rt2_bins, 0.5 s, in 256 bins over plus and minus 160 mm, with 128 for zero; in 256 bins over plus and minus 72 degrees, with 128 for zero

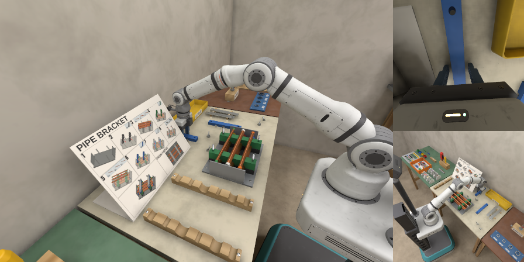R 757 99 14, 1 0 -100, 25 -97 1, 46. Base. Camera 185 661 558, 55 -63 -54, -77 -64 -4

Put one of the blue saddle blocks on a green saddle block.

0 128 128 128 128 128 129 255 128 128 128
